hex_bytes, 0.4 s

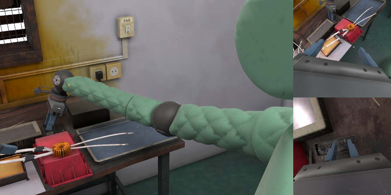R -425 695 1197, -39 91 -17, -40 0 92, 34. L -398 452 721, 12 62 77, 82 38 -43, 110. Camera 1441, -1 43 90, 100 2 0

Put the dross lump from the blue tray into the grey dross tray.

8FE7F759B7E783F841B0E800800800800800800000
